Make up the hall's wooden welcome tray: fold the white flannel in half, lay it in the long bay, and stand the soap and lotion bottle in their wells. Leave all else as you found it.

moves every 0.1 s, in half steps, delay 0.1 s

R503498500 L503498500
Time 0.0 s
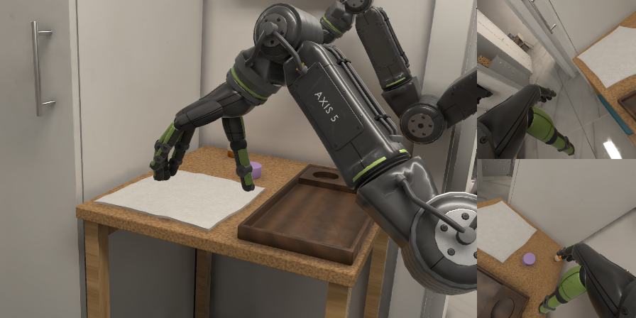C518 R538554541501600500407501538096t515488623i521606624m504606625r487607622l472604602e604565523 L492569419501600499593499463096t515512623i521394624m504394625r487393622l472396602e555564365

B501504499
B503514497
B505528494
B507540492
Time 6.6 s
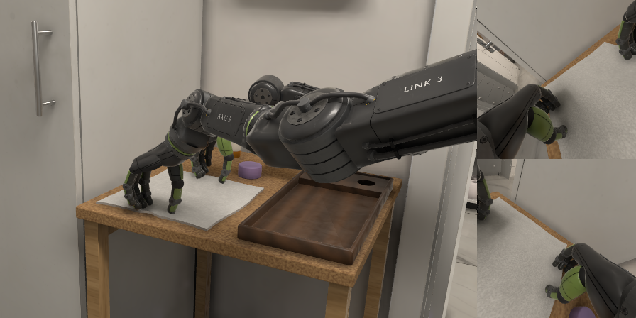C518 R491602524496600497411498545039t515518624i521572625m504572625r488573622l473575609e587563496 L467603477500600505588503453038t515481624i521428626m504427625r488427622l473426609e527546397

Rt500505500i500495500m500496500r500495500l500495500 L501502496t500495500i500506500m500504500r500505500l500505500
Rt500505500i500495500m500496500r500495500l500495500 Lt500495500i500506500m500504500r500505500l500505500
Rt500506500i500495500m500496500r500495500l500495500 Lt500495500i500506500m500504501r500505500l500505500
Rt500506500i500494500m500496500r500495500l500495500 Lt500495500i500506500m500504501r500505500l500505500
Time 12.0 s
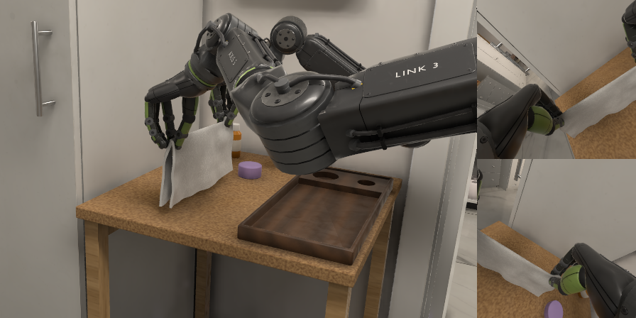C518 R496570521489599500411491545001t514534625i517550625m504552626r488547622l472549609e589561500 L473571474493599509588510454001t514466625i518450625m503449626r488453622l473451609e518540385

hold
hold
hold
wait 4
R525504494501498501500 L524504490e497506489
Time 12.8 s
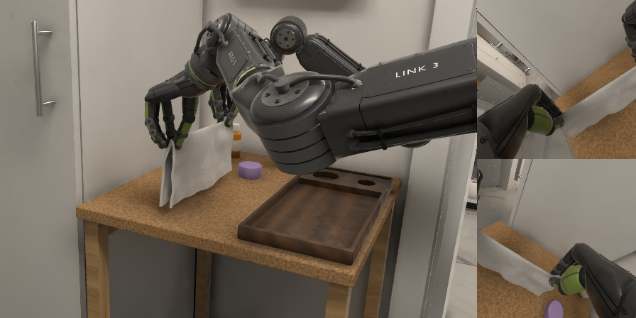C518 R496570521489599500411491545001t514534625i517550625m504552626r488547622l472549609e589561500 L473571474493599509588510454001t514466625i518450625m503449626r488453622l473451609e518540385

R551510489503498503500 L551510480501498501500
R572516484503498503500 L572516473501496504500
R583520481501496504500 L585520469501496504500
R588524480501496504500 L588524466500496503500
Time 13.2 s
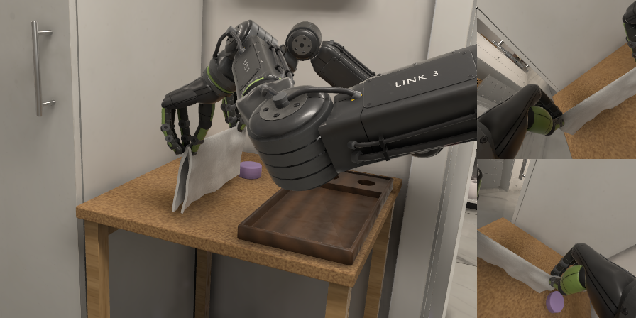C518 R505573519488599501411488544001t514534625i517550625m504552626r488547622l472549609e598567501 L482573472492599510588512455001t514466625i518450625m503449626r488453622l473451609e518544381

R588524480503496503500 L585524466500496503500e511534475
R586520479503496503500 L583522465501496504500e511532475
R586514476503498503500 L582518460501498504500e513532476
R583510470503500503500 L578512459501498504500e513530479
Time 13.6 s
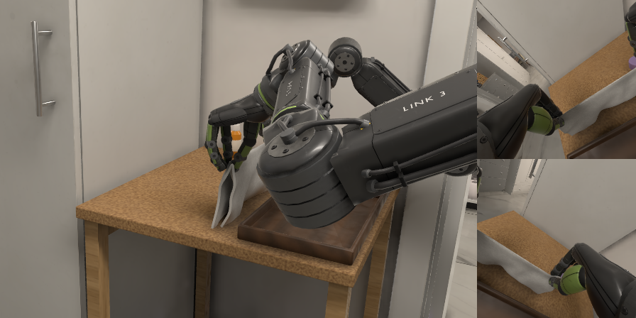C518 R523578514484599502410484540001t514535625i517550625m504552626r488547622l472549609e616575501 L501578466488599511589515457001t514466625i518450625m503449626r488453622l473451609e521552375

R581508470504500504500 L575510459501498504500e513526482
R575512470504500504500 L569514459501500504500e514526483
R571520472503500503500 L565520463500500503500e516526484
R564528476501500501500 L557528466500498503500
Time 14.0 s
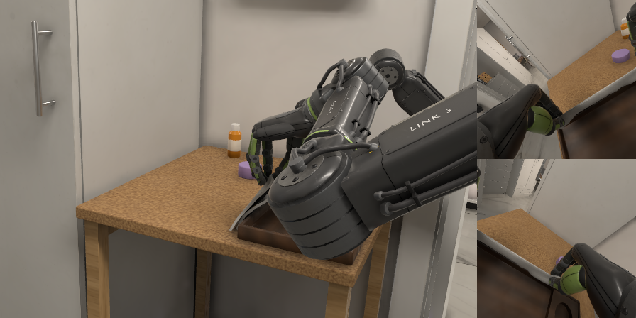C518 R539580507480598504410480540001t514535625i517550625m504552626r488547622l472549609e634580497 L518581458485598513589519458001t515466625i518450625m503450625r488453622l473451609e524558371

R555532482503502503500 L551532469500498503500
R551536483503502503500 L547538470500500503500
R549536482 L544538473500500503500
R548538483503500503500 L541540473500498503500
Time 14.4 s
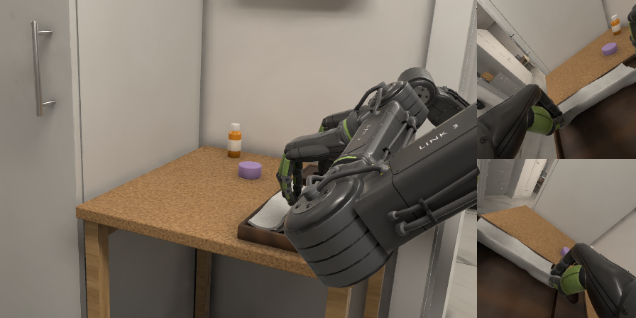C518 R551587502478597505411478540001t514535625i517550625m504552626r488547622l472549609e651582490 L530588453483597514588522458001t515466625i518450625m503450625r488453622l473451609e528564368

R547538484 L542538474501498504500e518520487
R545534486 L540536474e516518487
R538528487503500503500 L532530479500500503500
R523518494 L517518486
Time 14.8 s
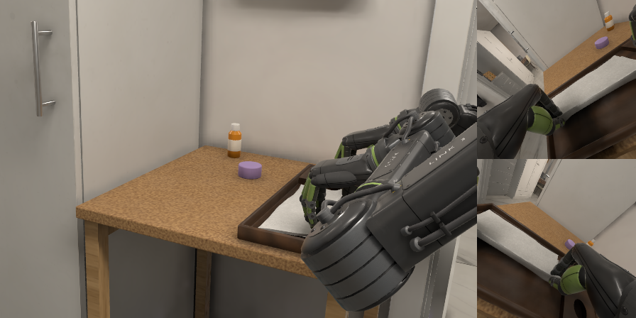C518 R560594498476597505411476539001t514535625i517550625m504552626r488547622l472549609e666580483 L538595449481597515588524459001t515466625i518450625m503450625r488453622l473451609e532569366

R508506503503502500500
L497502494
hold
L497500494l500499500
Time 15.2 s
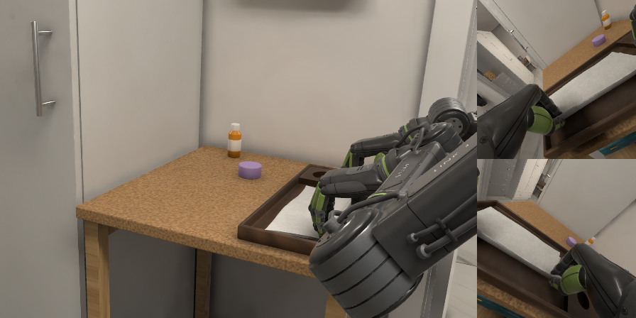C518 R563597496474597505412474539001t514535625i517550625m504552626r488547622l472549609e670579479 L542598447480597515588525459001t515466625i518450625m503450625r488453622l473451609e534571365

Rt502513496i503497499m500504499r499510502l497510502 L497498494t501484494i502506498m501496500r499491501l497492502
R501496504501500499500t501487501i503519503m500521501r499525502l496527503 L497496494t500507499i502484502m501484501r498475502l497476503
R501494504t501470500i503536501m500537500r499539500l499536500 L497494494t499523499i502471501m501472501r500470500l499468500
R499488504t500466499i501538500r500528499l503529497 L496488499t499527500i502468499m500472500r500473499
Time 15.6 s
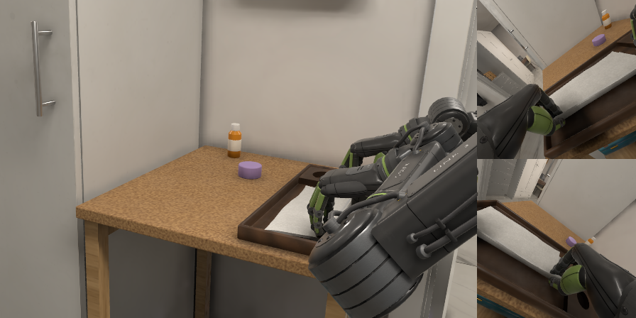C518 R563597496475597505412475540003t515534625i519551626m504555626r487553623l470555611e670579480 L542598447480597515588525459003t516466625i519449626m504447625r487448623l471446611e533571365

R487474504t500478498i501523497m500518498r502514498l503516496 L487472504t500519500r502486498
R472460511500502500500t500492499i500511498r501508498l502508497 L477458509i501491499m500492499r501493499l502493498
R452462528499510496500i500504499 L470452507t500501500
R434472547497520492500m500501500 L466448500e475472506
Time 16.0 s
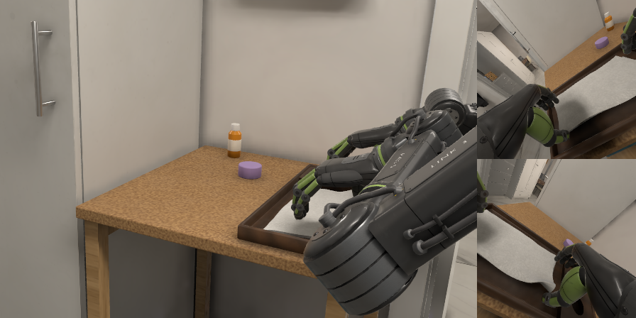C518 R561592498475597506412475540073t515502624i521589626m504590625r488587622l472591609e665580484 L539593448480597515588525459060t515491625i521415626m504417625r488417622l471416610e532569366

R424482557497526489500t500501500r500502500 L467450493501500501500
R419490564496530487500 L472452489
R418492565494532489500 L473454487500500503500
R418492565496532490500 L473456487
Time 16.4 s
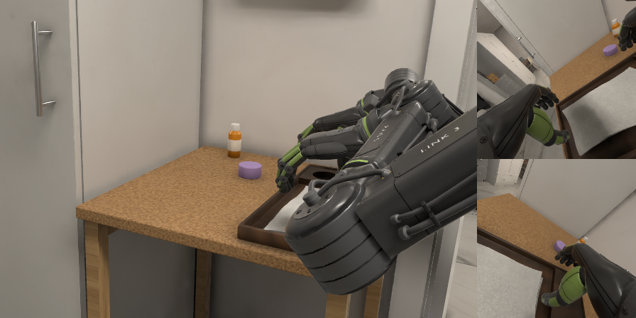C518 R545589511484598507419483556074t515502624i521591626m504591625r487592622l472593608e639584490 L532582447479597515588525459060t515491625i521415626m504416625r488416622l472413609e527564366

R419496567496532490500 L475462489
R418498568494530489500 L475466489501500501500
R417500567494530492500 L473470490
R418500565493528493500 L475474492e484480487
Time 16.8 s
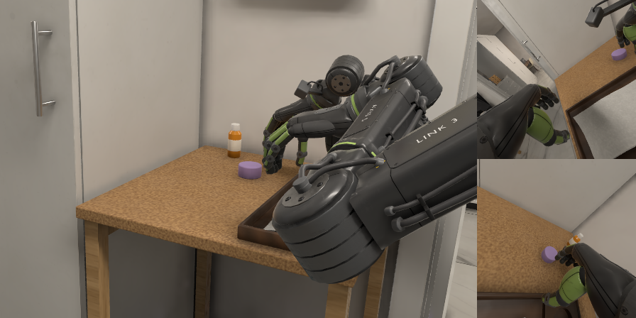C518 R528588526494600504433493574074t515503624i521591626m504591625r487592622l472593608e613579494 L526574445478596515587527459060t515491625i521415626m504416625r488416622l472413609e524560364

R434502552494524494500 L479480493501500501500
R452502540497518497500 L484484493
R475500520500510500500
R493498504
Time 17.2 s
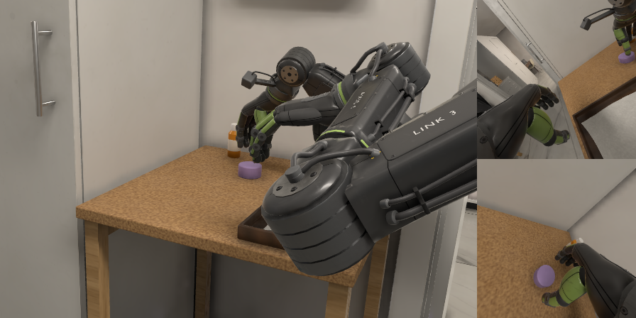C518 R513589537500600500448500585074t515503624i521591626m504591625r487592622l472593608e594569495 L521570444478596516587527459060t515491625i521415626m504416625r488416622l472413609e521557362

hold
R503500500
hold
hold
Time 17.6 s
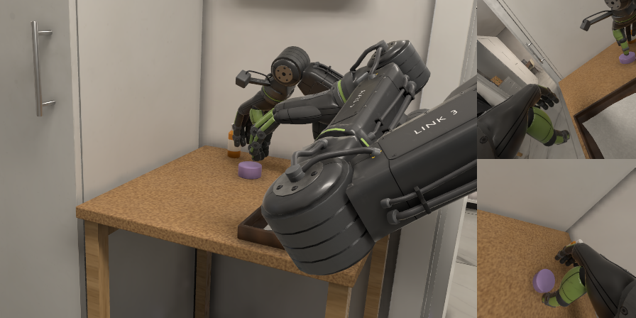C518 R512589538499600500449499586074t515503624i521591626m504591625r487592622l472593608e593568495 L521569444477596516587527459060t515491625i521415626m504416625r488416622l472413609e521556362

L499498499
R503500500 L499500499
hold
hold
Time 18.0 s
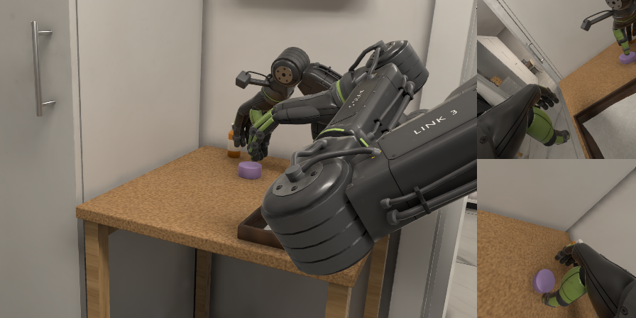C518 R512589538499600500449499586074t515503624i521591626m504591625r487592622l472593608e593568495 L520570444477596516587527459060t515491625i521415626m504416625r488416622l472413609e521556362

hold
R501518496500500497500
R501540496
R501548496 L500498497
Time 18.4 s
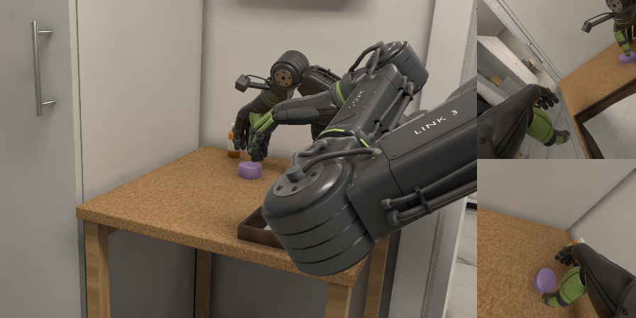C518 R512592538501600500449500586074t515503624i521591626m504591625r487592622l472593608e594569495 L520570444477596516587527459060t515491625i521415626m504416625r488416622l472413609e521557362

R503540497
R503524497
hold
hold
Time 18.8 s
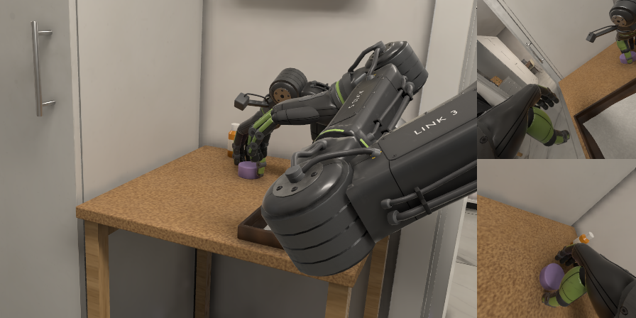C518 R512600538501600500449500586074t515503624i521591626m504591625r487592622l472593608e595571493 L520570444477596516587527459060t515491625i521415626m504416625r488416622l472413609e521557361

hold
hold
hold
R500494497
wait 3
Rt500505500i500496500m500495500r500495500l500490502
hold
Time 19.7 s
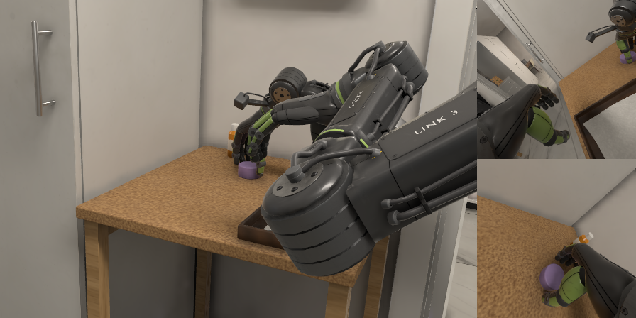C518 R512599538501600500449500586074t515503624i521591626m504591625r487592622l472593608e595571493 L520570444477596516587527459060t515491625i521415626m504416625r488416622l472413609e521557361

Rt500505500i500496500m500495500r500495500
Rt500505500i500496500m500495500r500495500l500496500
Rt500505500i500496500m500495500r500495500l501496500
Rt500504500i500496500m500495500r500495500
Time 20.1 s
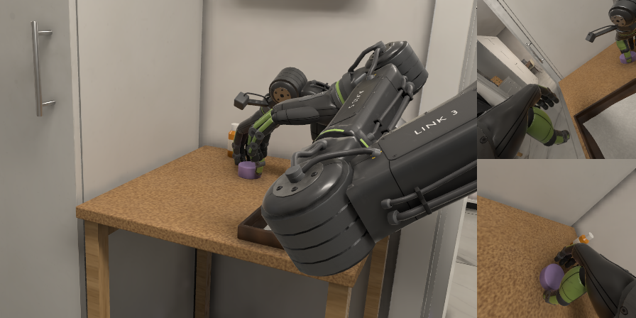C518 R512599538501600500449500586062t515508624i521586626m504585625r487586622l472582610e595571493 L520570444477596516587527459060t515491625i521415626m504416625r488416622l472413609e521557361

Rt500504500i500496500m500495500r500495500l500496500
Rt499504500i500495500m500495500r500495500
Rt499504500i500495500m500495500r500495500l500497500
Rt500504500i500495500m500495500r500495500l500496500
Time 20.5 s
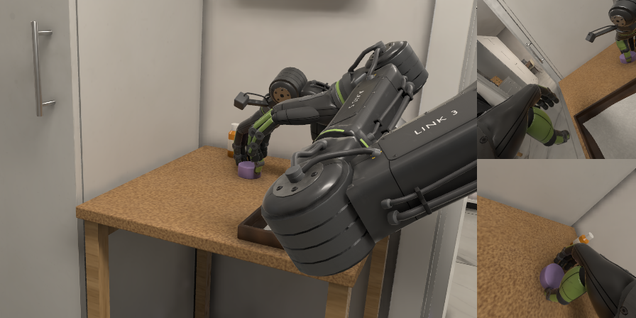C518 R512599538501600500449500586051t515513624i521581626m504578625r487579622l472577610e595571493 L520570444477596516587527459060t515491625i521415626m504416625r488416622l472413609e521557361

Rt500499500i500495500m500500499r500495500
Ri500495500r500495500l500496500
Rt500505500i500498500m500498500l500499500
Rt501515498i500495499m500495500
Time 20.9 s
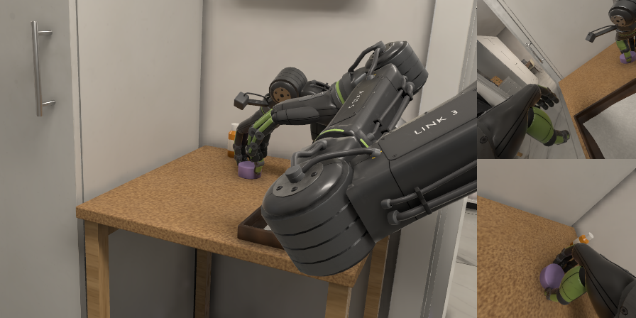C518 R512599538501600500449500586049t515513624i521576626m504577625r487574622l472574610e595571493 L520570444477596516587527459060t515491625i521415626m504416625r488416622l472413609e521557361

Rt502523496i500492498m500493499
Rt502523496i500489498
R504486499t501523496i500487498m500491498r500498500l500498500
R510466496
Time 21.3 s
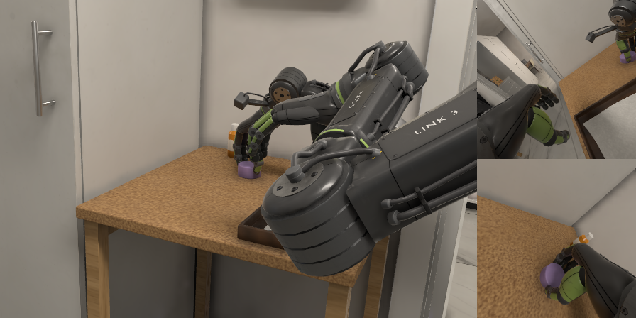C518 R512599538501600500449500586045t516516624i521576625m504577625r488571622l472573610e595571493 L520570444477596516587527459060t515491625i521415626m504416625r488416622l472413609e521557361

R525452491500498500500e514500514
R545452486500496500500
R565462480500494500500
R581476476499494501500
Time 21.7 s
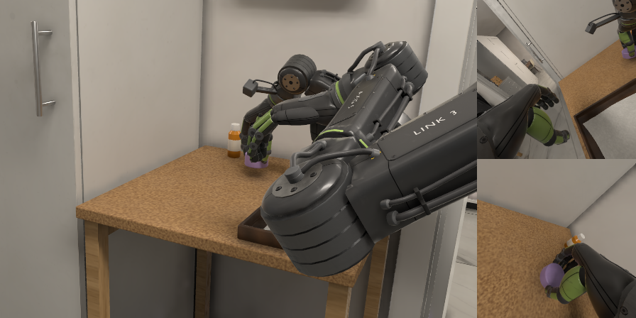C518 R517591536500600501448500585045t515517624i522576626m503577626r488569622l472571610e599572495 L520570444477596516587527459060t515491625i521415626m504416625r488416622l472413609e521557362

R589488473499492499500
R592490473499492499500
R589490473499492499500
R586492473499494499500
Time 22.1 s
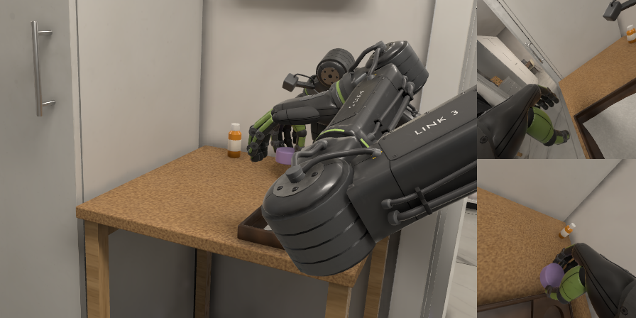C518 R535588531500600500443500582045t515517624i522576626m503576626r488569622l472571610e614578495 L520570444477596516587527459060t515491625i521415626m504416625r488416622l472413609e521557362

R575494476499494499500
R558496482
R538496487500498500500
R517498494501498499500
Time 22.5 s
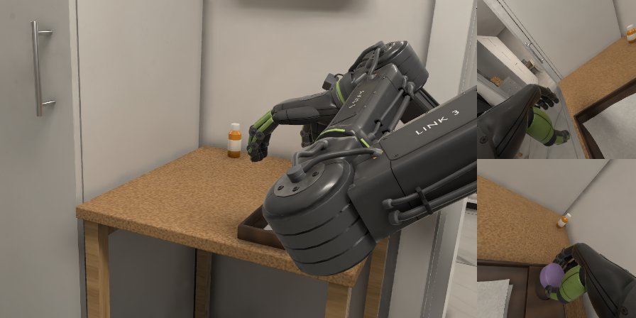C518 R551587526500600500440500580045t515517624i522576626m503576626r488569622l472571610e627582494 L520570444477596516587527459060t515491625i521415626m504416625r488416622l472413609e521557361

hold
hold
R500496497
R503504497
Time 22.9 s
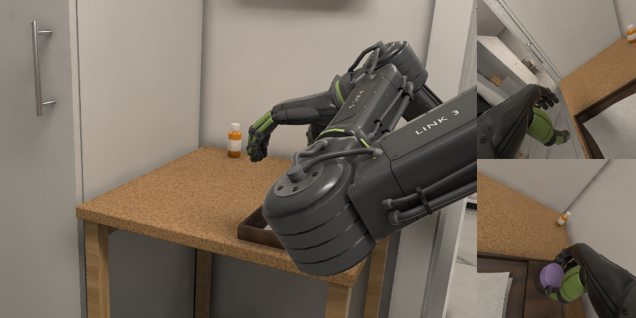C518 R553587526501600500439500579045t515517624i522576626m503576626r488569622l472571610e629582494 L520570444477596516587527459060t515491625i521415626m504416625r488416622l472413609e521557361

R506516497
R507526496
R506526497
R503522497
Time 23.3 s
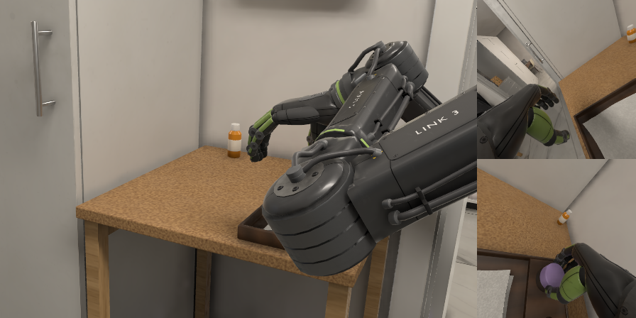C518 R554590526501600500439500579045t515517624i522576626m503576626r488569622l472571610e632583492 L520570444477596516587527459060t515491625i521415626m504416625r488416622l472413609e521557361

R503518497
R500518497
R500516497
R500512497i499487497m501490497
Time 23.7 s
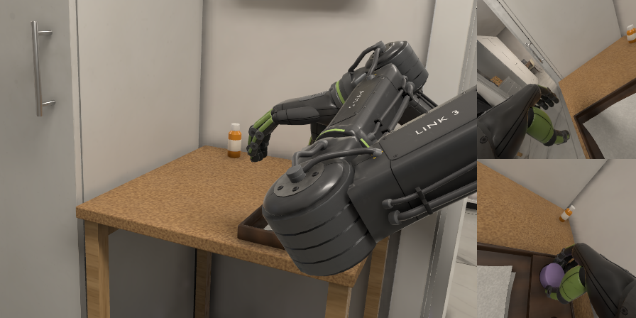C518 R554595526501600500439500579045t515517624i522576626m503576626r488569622l472571610e634584491 L520570444477596516587527459060t515491625i521415626m504416625r488416622l472413609e521557361

hold
hold
R501502499
L501498499
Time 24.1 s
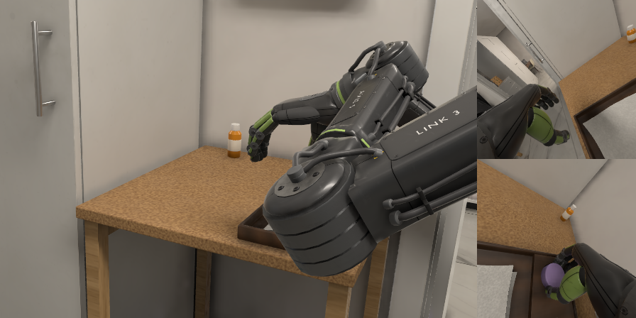C518 R554597526501600500439500579045t515516624i521576625m504576625r488569622l472571610e634584490 L520570444477596516587527459060t515491625i521415626m504416625r488416622l472413609e521557361

Rt501511498i499494499m500495499
Rt500501500i500501500m500500501
Rt500498500i500502500m500502500r500502500l500502500
R503502497t500496500i500504500m500504500r500505500l500505500
Rt500492500i500507500m500507499r500513500l500514500
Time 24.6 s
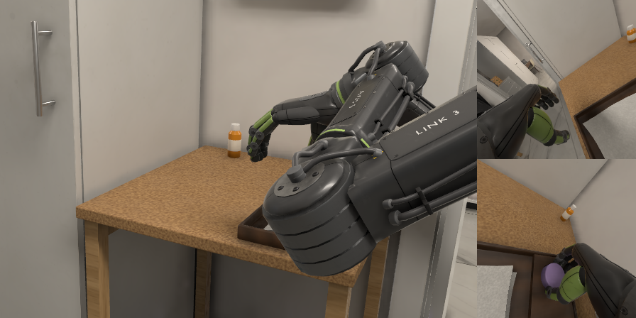C518 R554597526501600500439500579047t515516624i521577625m504577626r488569622l472571610e634584490 L520570444477596516587527459060t515491625i521415626m504416625r488416622l472413609e521557362

Rt500491500i500507500m500507499r500513500l501511500
Ri500503500m500503500l501507499
Rt500494500l500503499
R503490497i500499500
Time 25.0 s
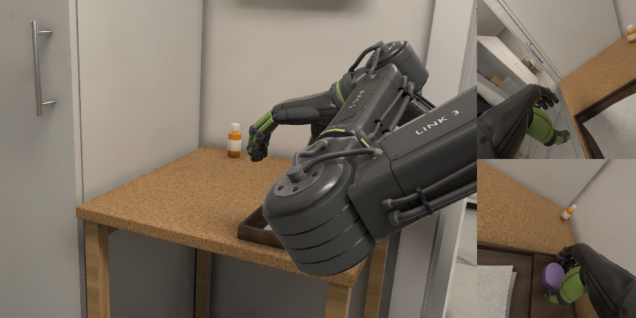C518 R554597526501600500439500579059t515510624i521585625m504585625r487582622l473584610e634584490 L520570444477596516587527459060t515491625i521415626m504416625r488416622l472413609e521557362

R503468497m500499500
R489450511501498501500t500502500
R465446533503496503500t500504500
R445454552506494503500
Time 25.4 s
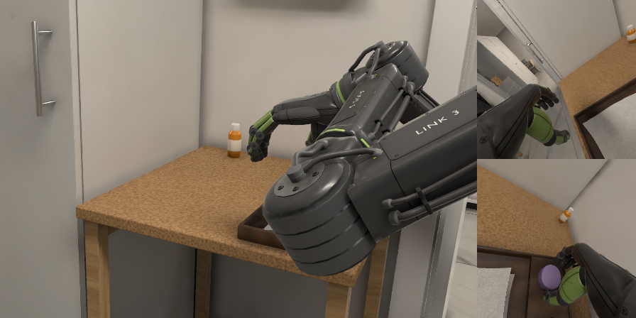C518 R553591527500600501438500579063t515506624i521584625m504584625r487584622l472586609e631583492 L520570444477596516587527459060t515491625i521415626m504416625r488416622l472413609e521557362

R435464562510494504500
R431468567510492504500
R429468568508492506500
R429470568510492507500
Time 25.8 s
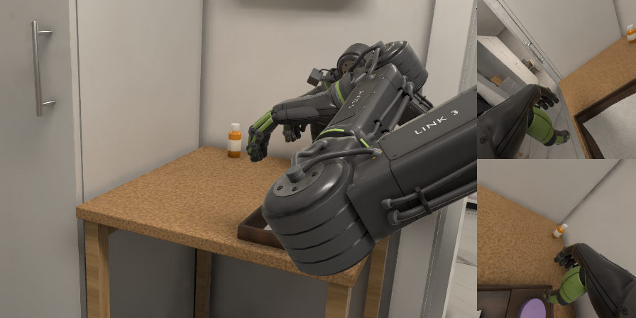C518 R540583540498600505435495576060t515510624i521584625m504584625r487584622l472586609e619576501 L520570444477596516587527459060t515491625i521415626m504416625r488416622l472413609e521557362

R431476569510492507500
R428480572510492507500
R427486571510492507500
R427492571511492508500
